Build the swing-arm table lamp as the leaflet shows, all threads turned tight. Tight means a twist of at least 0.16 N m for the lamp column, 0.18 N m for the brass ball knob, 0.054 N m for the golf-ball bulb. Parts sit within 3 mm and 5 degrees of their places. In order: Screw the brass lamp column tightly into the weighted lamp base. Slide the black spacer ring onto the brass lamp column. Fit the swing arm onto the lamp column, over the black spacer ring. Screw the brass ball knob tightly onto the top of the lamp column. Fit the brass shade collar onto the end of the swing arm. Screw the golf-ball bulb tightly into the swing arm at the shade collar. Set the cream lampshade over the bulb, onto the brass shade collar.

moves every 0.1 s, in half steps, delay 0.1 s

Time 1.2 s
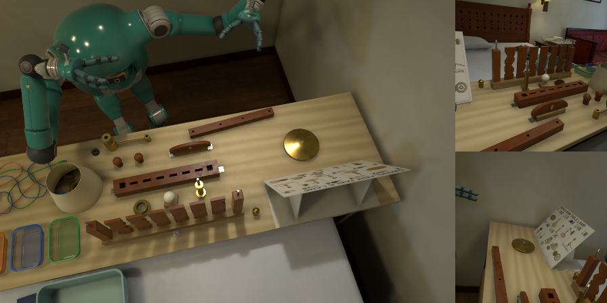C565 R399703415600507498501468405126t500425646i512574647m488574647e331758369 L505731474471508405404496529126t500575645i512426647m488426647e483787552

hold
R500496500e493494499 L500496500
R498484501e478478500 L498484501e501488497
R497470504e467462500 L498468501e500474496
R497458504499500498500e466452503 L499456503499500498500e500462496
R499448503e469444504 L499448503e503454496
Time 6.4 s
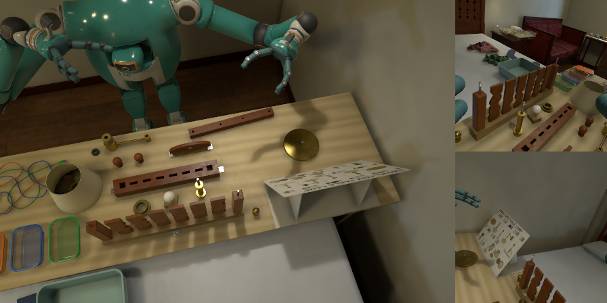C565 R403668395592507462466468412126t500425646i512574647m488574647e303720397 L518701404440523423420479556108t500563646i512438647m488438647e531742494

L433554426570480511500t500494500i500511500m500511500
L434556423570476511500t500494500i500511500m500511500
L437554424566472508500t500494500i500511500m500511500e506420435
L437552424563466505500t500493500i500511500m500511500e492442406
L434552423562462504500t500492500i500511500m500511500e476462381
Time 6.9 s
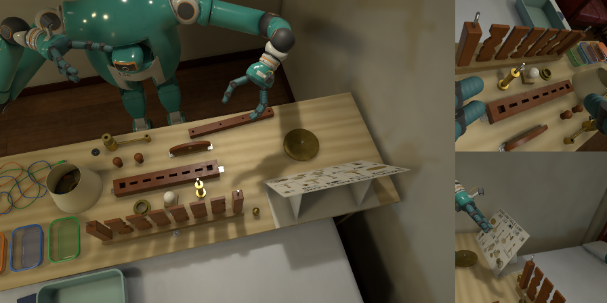C565 R403668395592507462466468412126t500425646i512574647m488574647e303720397 L501717385452562438416448514081t500553646i512455647m488455647e534721480

L430558418563458501500t500491500i500512500m500512500e459472364
L427556418561454497500t500491500i500512500m500512500e440472358
L427560418558450492500t500491500i500505500m500505500
L428560419557446488500t500491500i500505500m500505500
L432564424551446486500t500489500
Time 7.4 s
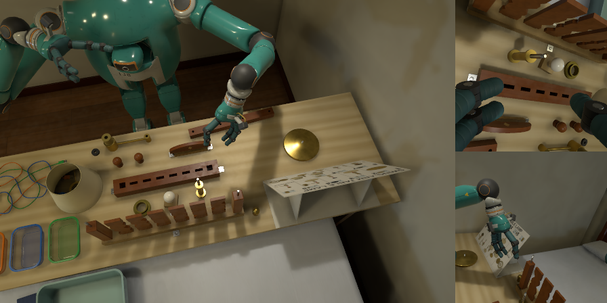C565 R403668395592507462466468412126t500425646i512574647m488574647e303720397 L485731366471588463421457457056t500542646i512469647m488469647e521716450

L438566428545446483500t500496499i500505499m500505499
L448566438538452482500t500497500i500501500m500501500
L460562453530460483500t500493499i500505499m500505499
L472552469521470488500t500483496i500511497m500511497
L484540481511482490500t500496499i500502499m500502499
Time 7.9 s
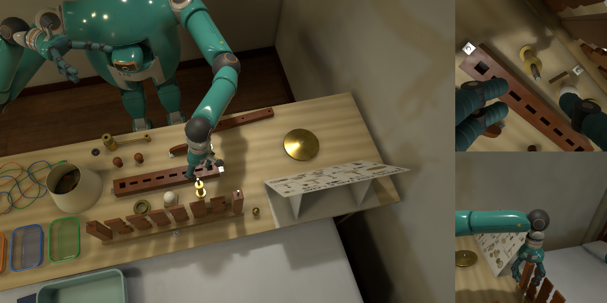C565 R403668395592507462466468412126t500425646i512574647m488574647e303720398 L470749349495600494447493415042t500532646i512473647m488473647e490710423

L494524492505492496500t500503501i500496501m500496501
L499510498502496499500i500493502m500493502
hold
Lt500501500
hold
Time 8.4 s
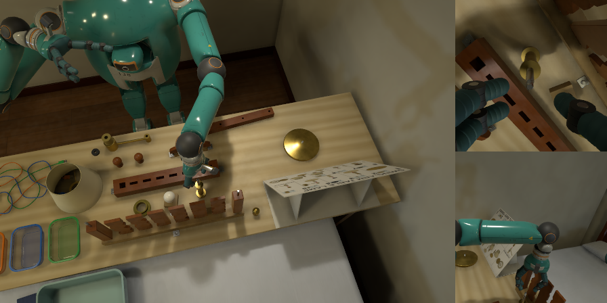C565 R403668395592507462466468412126t500425646i512574647m488574647e303720398 L468755347500600500455500411039t500529646i512473647m488473647e481709419

L500512500
L500528500
L500548500
L500560500499502498500
L501566502
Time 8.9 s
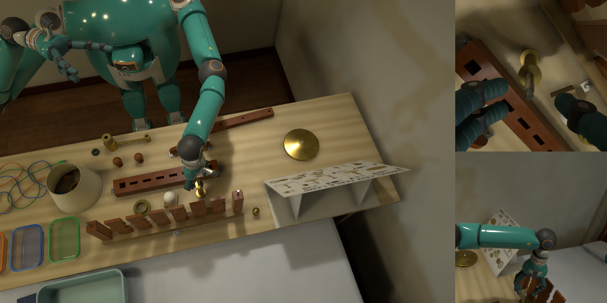C565 R403668395592507462466468412126t500425646i512574647m488574647e303720398 L468762347500600500455500411040t500529645i512472647m488472647e481713419

L501564502
L500560500
L500554500
L500540500
L500526500
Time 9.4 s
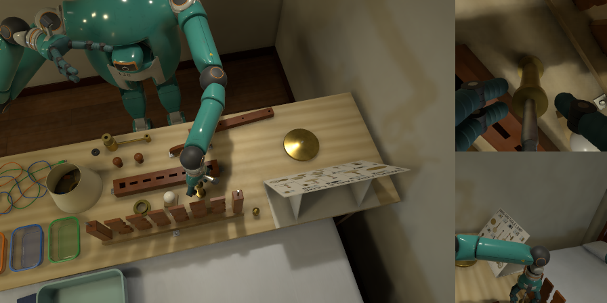C565 R403668395592507462466468412126t500425646i512574647m488574647e303720398 L468779347501600500455500411040t500529645i512472647m488472647e482722420

L500514500
hold
hold
Lt500499500i500501500m500501500
Lt500495500i500505500m500505500
hold
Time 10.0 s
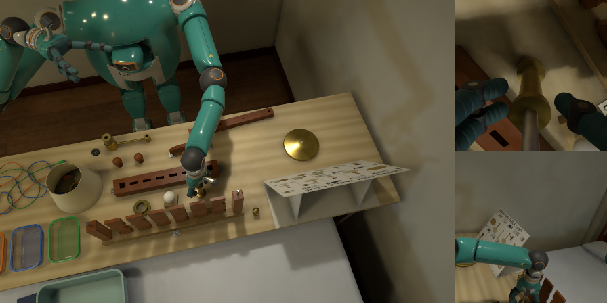C565 R403668395592507462466468412126t500425646i512574647m488574647e303720398 L468781347500600500455500411039t500529645i512473647m488473647e482723420

Lt500495500i500505500m500505500
Lt500495500i500505500m500505500
Lt500495500i500505500m500505500
Lt500495500i500505500m500505500
Lt500495500i500505500m500505500
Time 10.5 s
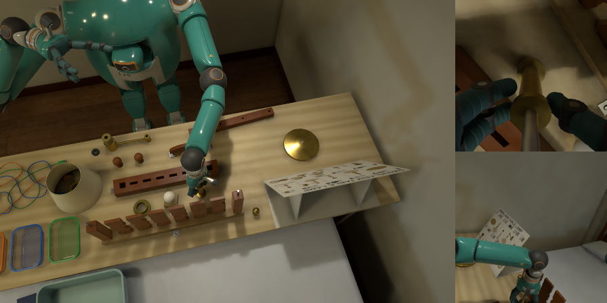C565 R403668395592507462466468412126t500425646i512574647m488574647e303720398 L468781347500600500455500411023t500520645i512481647m488481647e482723420

Lt500495500i500505500m500505500
Lt500495500i500505500m500505500
Lt500501500i500501500m500506500
Lt500498499i500502499m500502499
Lt500493497i500505498m500503498
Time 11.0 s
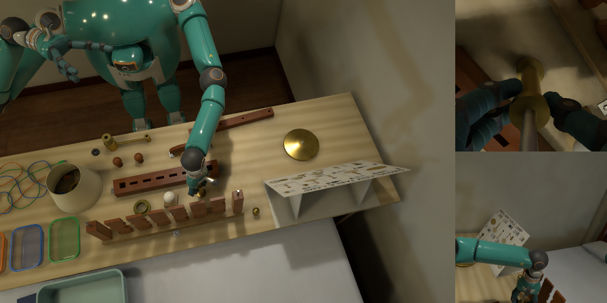C565 R403668395592507462466468412126t500425646i512574647m488574647e303720398 L468781347500600500455500411016t500518646i512484647m488486647e482723420

Lt500489496i500507497m500505497
Lt500491497i500506498m500505498
L500492500500496500500
L503478501500492500500
L511462504500482500500i500507498
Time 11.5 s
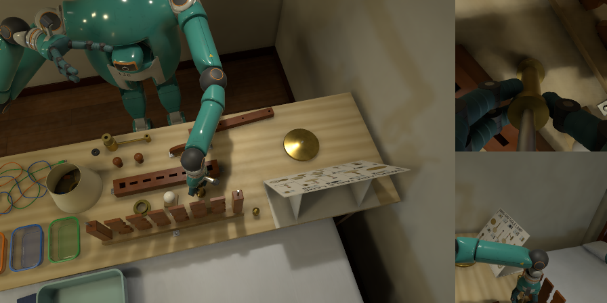C565 R403668395592507462466468412126t500425646i512574647m488574647e303720398 L468780347501600500456500410013t500516645i512485647m488486646e482723420

L520452510500470500500t500492497m500506498
L534446519500454500500t500491497
L548444526500438500500t500490496i500508497m500507497e552492521
L562450532501428502500t500489496i500509497m500508497e558496528
L572458539501424502500e560496533
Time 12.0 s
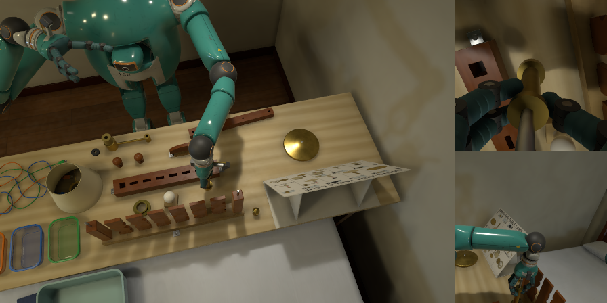C565 R403668395592507462466468412126t500425646i512574647m488574647e303720397 L477767351501600500496500400013t500516645i512485647m488486646e490719423

L577460540500422500500
L580470541500420500500
L582476541500418500500e556488542
L583478542500418500500e555482545
L583482544501420502500
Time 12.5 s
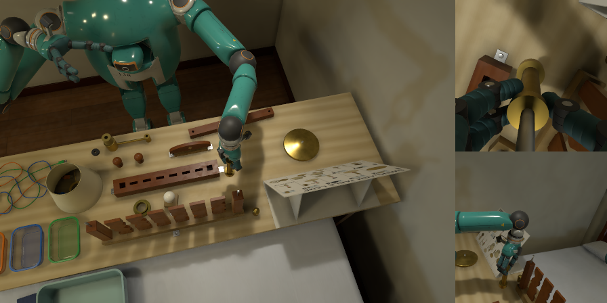C565 R403668395592507462466468412126t500425646i512574647m488574647e303721397 L499758362501600499565499424013t500515645i512485647m488486646e506717434

L583484544501422502500e546484544
L583486544502420499500e542480546
L583488544502420499500e537484544
L583490544500420500500
L585492543500420500500
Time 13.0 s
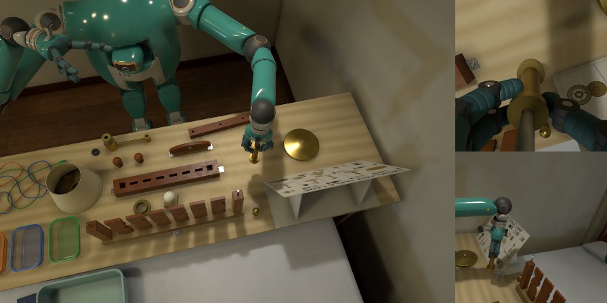C565 R403668395592507462466468412126t500425646i512574647m488574647e303720397 L522754374500600500599500488013t500515645i512485647m488486646e519713446

L585496543500420500500
L583498544500420500500
L583500544500422500500
L585504543500422500500
L585510543499420498500
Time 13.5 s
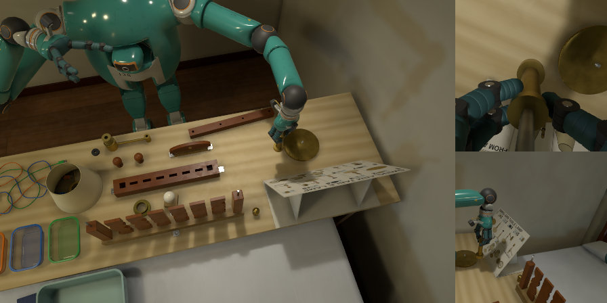C565 R403668395592507462466468412126t500425646i512574647m488574647e303720397 L544754386500600500581500559013t500515645i512485647m488486646e526711456

L583514542501420497500
L578522542500422500500
L571532537500424500500
L559540531500432500500
L544540523499446498500
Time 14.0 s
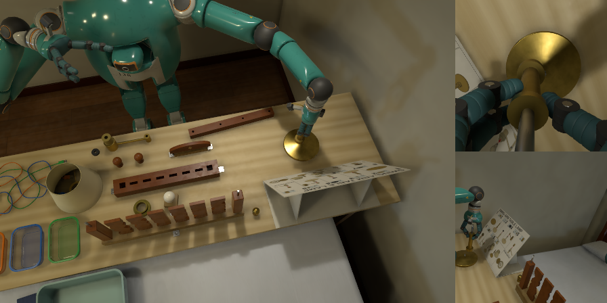C565 R403668395592507462466468412126t500425646i512574647m488574647e303720397 L567761398500600500515500599013t500515645i512485647m488486646e528712461

L530536517499462498500
L516532510502476499500
L506520504500488500500
hold
hold
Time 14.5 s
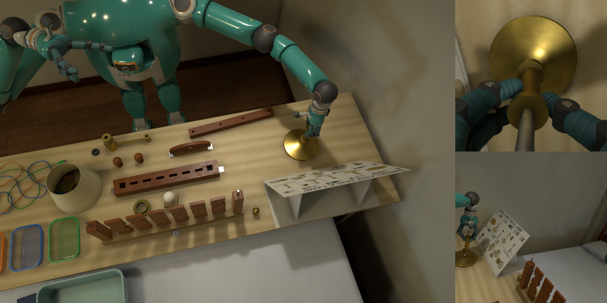C565 R403668395592507462466468412126t500425646i512574647m488574647e303720397 L571768400500600500494500600013t500515645i512485647m488486646e528715461

hold
L500500500
L500502500
L499506503
L500508504499500503500
L500508504497500504500
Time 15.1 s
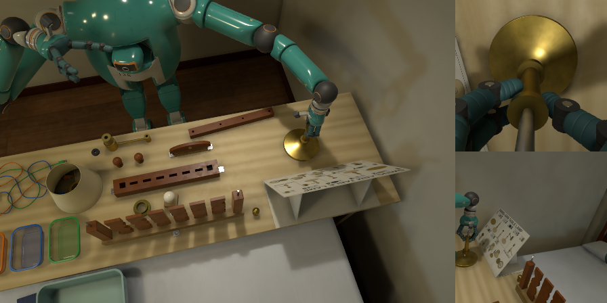C565 R403668395592507462466468412126t500425646i512574647m488574647e303720397 L571769400500600500495500600013t500515645i512485647m488486646e528716462

L500508504
L500508504498500501500
L499508503
L500506500499500503500
L500506500
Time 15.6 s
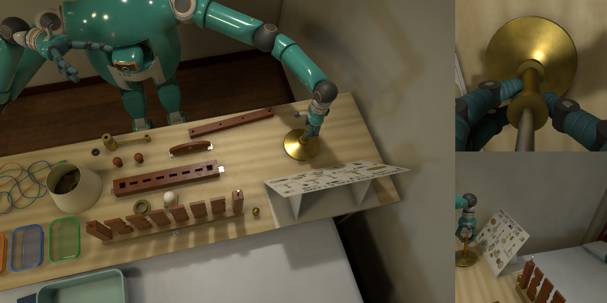C565 R403668395592507462466468412126t500425646i512574647m488574647e303720397 L571771401498600498495502600013t500515645i512485647m488486646e529717463

L500508500
L500510500
L500510500
L500506500
L500500500
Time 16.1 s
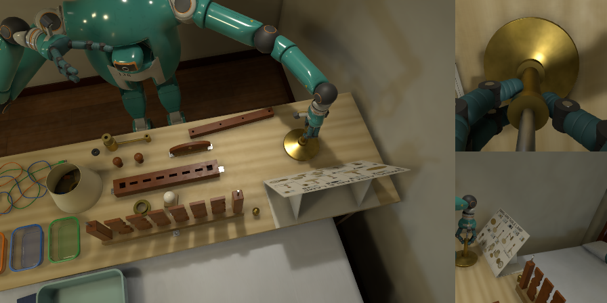C565 R403668395592507462466468412126t500425646i512574647m488574647e303720397 L571773401497600498495502600013t500516645i512485647m488486646e529718463

hold
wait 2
Li500510496m500507498
hold
L500500500500504500500
L500500500500524500500t500488495i500511496m500508497
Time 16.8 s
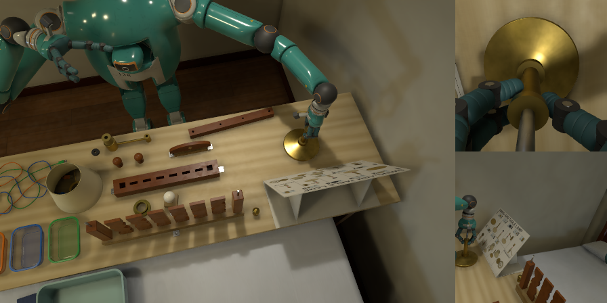C565 R403668395592507462466468412126t500425646i512574647m488574647e303720397 L571773401497600498495502600013t500516645i512485647m488486646e529718463

L502502499500552500500
L502502499500584500500
L502502499500606500500
L501502497500616500500
L501502497502618499500
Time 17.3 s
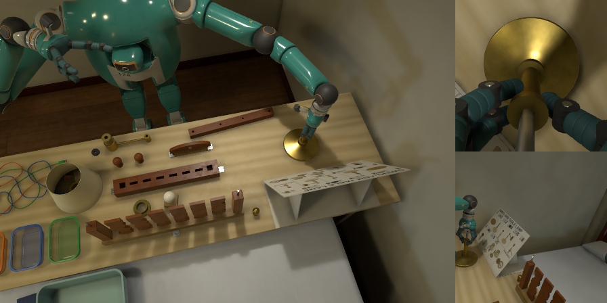C565 R403668395592507462466468412126t500425646i512574647m488574647e303720397 L571773401496600499550502587012t500515645i512485647m488487646e528717460

L501500497502618499500
L499500498500620500500
L499502498500620500500
L499502498500618500500
L499500498500618500500
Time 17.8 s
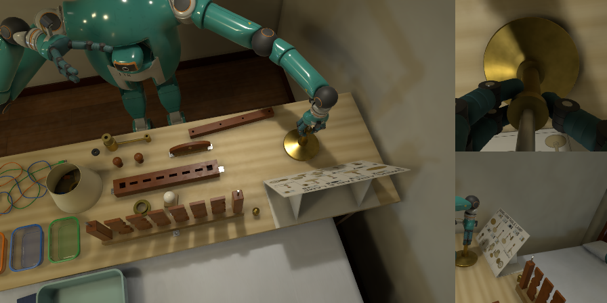C565 R403668395592507462466468412126t500425646i512574647m488574647e303720397 L571773401498600503600502495012t500515645i512486647m488487646e526716458

L499500498500618500500
L497502499500618500500
L497502499500618500500
L498500501500618500500
L498500501500618500500
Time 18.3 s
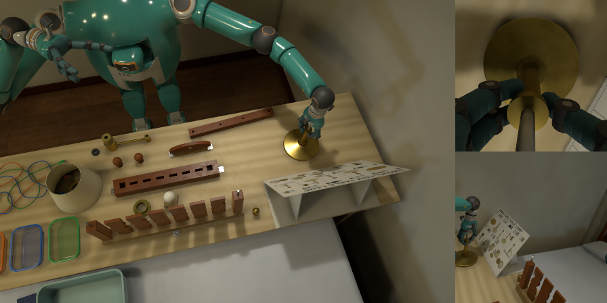C565 R403668395592507462466468412126t500425646i512574647m488574647e303720397 L571773400502600503541502409012t500515645i512486647m488487646e527716460

L498502501500618500500
L499502503500618500500
L499500503500618500500
L499502503502618499500
L501502502500618500500
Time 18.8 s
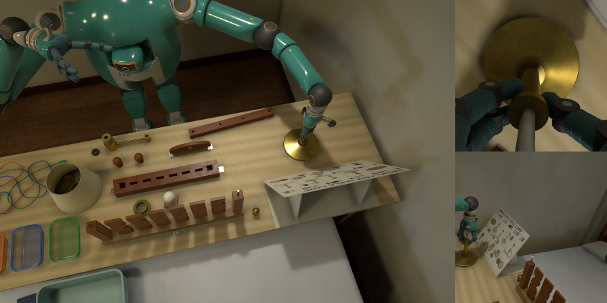C565 R403668395592507462466468412126t500425646i512574647m488574647e303720397 L570773401504600499430502429012t500515645i512486647m488487646e530715465

L501500502500618500500
L502502504500620500500
L502502504500620500500
L503502501500618500500
L503502501502606499500
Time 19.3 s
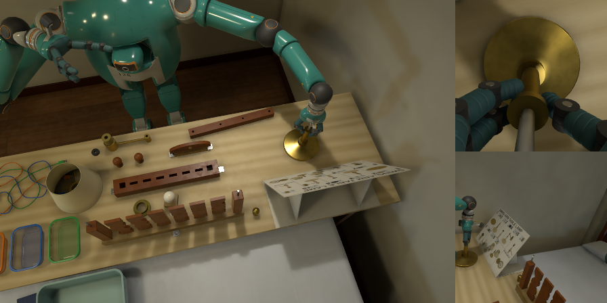C565 R403668395592507462466468412126t500425646i512574647m488574647e303720397 L570773401502600496402502520012t500515645i512486647m488487646e531715467

L503500501502564499500
L502500499500524500500
hold
hold
L500502500500498500500t500491497i500508497m500505498
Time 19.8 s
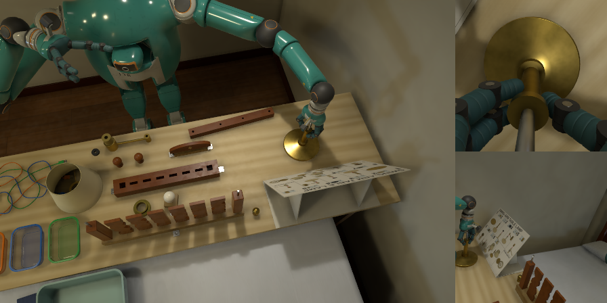C565 R403668395592507462466468412126t500425646i512574647m488574647e303720397 L571773401500600496424502565012t500515645i512486647m488487646e530715466

L500502500500492500500t500497499i500502499m500502499
L500502500500476500500t500501500i500499500m500499500
L500502500500454500500t500502500i500498500m500498500
L500502500501426502500t500503500i500497500m500497500
L499500498503402501500
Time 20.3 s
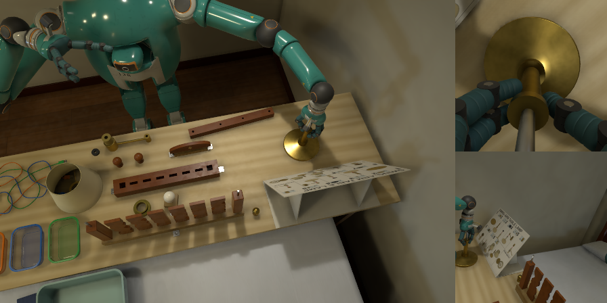C565 R403668395592507462466468412126t500425646i512574647m488574647e303720397 L571774401501600497410502544017t500518645i512484647m488485646e530715466

L498498496503392501500
L498498496501390502500i500499500m500498500
L501498497501388502500
L502498499501388502500
L502498499501390502500
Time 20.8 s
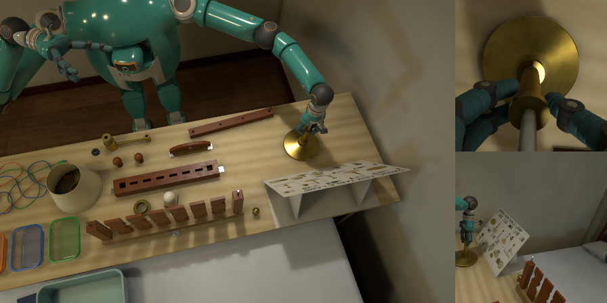C565 R403668395592507462466468412126t500425646i512574647m488574647e303720397 L571773401501600499410501457021t500519645i512482647m488482646e529715464

L502500499498390501500
L502500499500388500500
L500500500500388500500
L500500500500390500500e499508498
L503500501500390500500
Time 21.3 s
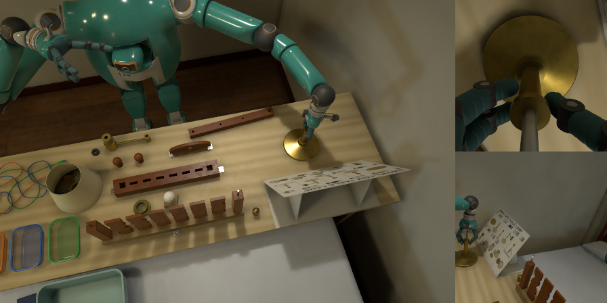C565 R403668395592507462466468412126t500425646i512574647m488574647e303720397 L571773401500600500491500400021t500519645i512482647m488481647e529715462

L502500499498390501500
L500498500498388501500
L501500502500388500500
L500502500500390500500
L500502500500390500500
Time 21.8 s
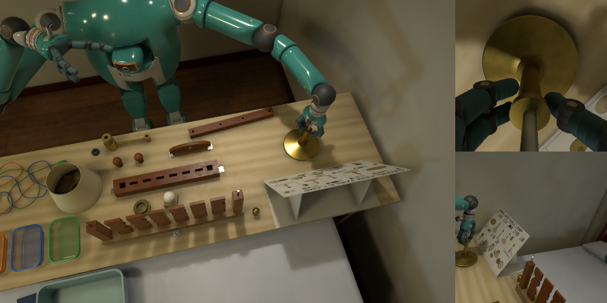C565 R403668395592507462466468412126t500425646i512574647m488574647e304720397 L571773401500600500581500441021t500519645i512482647m488481647e529716462

L501500502500390500500
L499500503500388500500
L498500501500388500500
L500500500500390500500
L500500500500390500500
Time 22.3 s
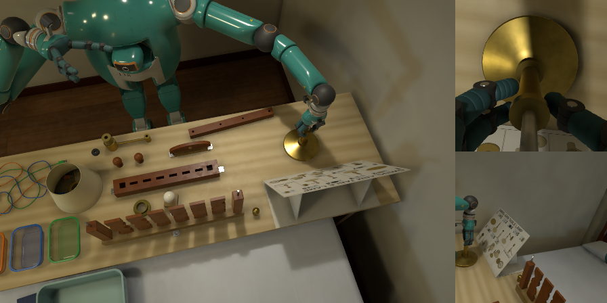C565 R403668395592507462466468412126t500425646i512574647m488574647e303720397 L571773401500600500588500548021t500519645i512482647m488481647e529716462

L498500501500390500500
L498500501500388500500
L500500500500388500500
L500500500498398501500
L498500501498436501500
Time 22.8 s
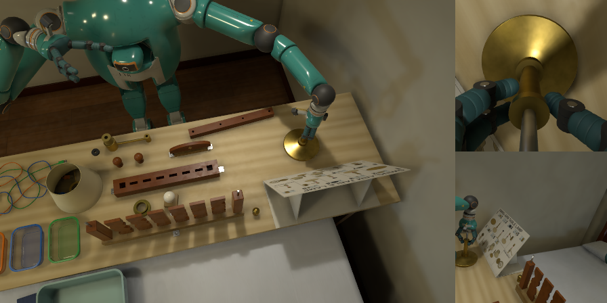C565 R403668395592507462466468412126t500425646i512574647m488574647e303720397 L571773401500600500504500600021t500519645i512482647m488481647e529717463

L500500500500476500500
L500500500
hold
hold
L500500500500502500500t500496500i500505500m500504500
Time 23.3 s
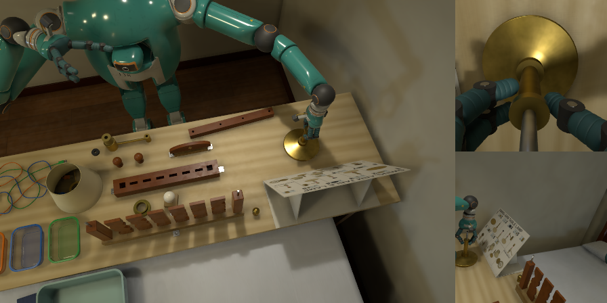C565 R403668395592507462466468412126t500425646i512574647m488574647e303720397 L571773401500600500485500599021t500519645i512482647m488481647e529717463

L500500500500504500500t500495500i500506500m500505500
L500500500500512500500t500495500i500506500
L500500500500522500500t500501500i500501500m500505500
L500500500500540500500t500495498i500504498m500503499
L502502499500560500500t500490496i500508497m500506498
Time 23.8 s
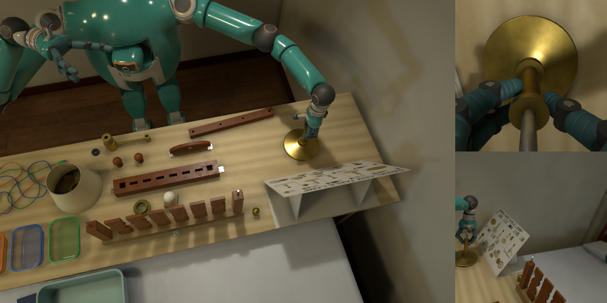C565 R403668395592507462466468412126t500425646i512574647m488574647e304720397 L571773401500600500498500600015t500518646i512485647m488486647e529717463

L500500500500586500500t500487495i500510496m500506497
L500500500500606500500t500490496i500507497m500505498
L502500499500616500500i500507497
L502500499500618500500
L499500498500618500500i500508497
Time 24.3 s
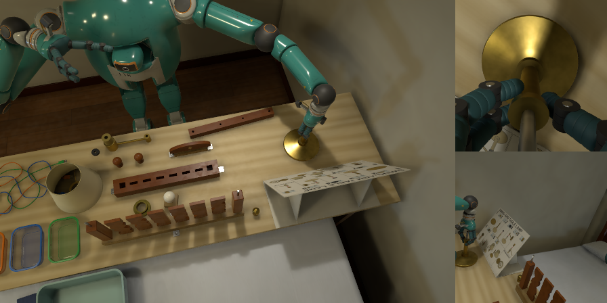C565 R403668395592507462466468412126t500425646i512574647m488574647e304720397 L571773401500600500576500565013t500516645i512486647m488486646e529716463

L499500498502618499500m500506497
L499500498502616499500t500490496
L499500498500618500500t500489496i500509497
L499500498500618500500m500507498
L498498501500618500500t500488495
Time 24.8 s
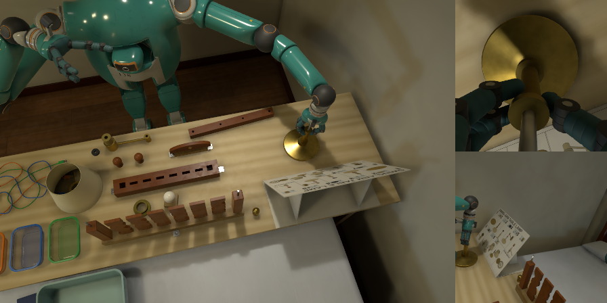C565 R403668395592507462466468412126t500425646i512574647m488574647e304720397 L571773401500600500588500452013t500516645i512486646m488486646e528716462

L498500501500618500500i500510496m500508497
L498500501500618500500t500487495
L498498501500618500500
L498500501500618500500
L498500501502616499500
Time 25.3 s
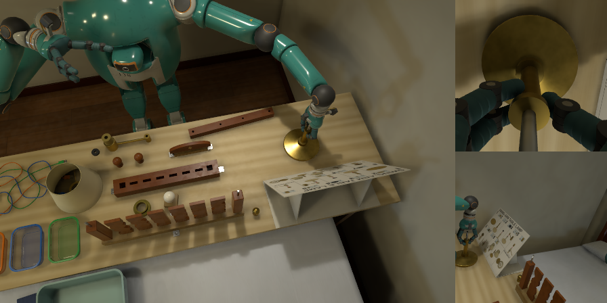C565 R403668395592507462466468412126t500425646i512574647m488574647e303720397 L571773400500600500509500400012t500516645i512486646m488487646e529715462

L499500503502616499500
L499500503500618500500
L499498503500618500500
L499498503500618500500
L501500502500618500500
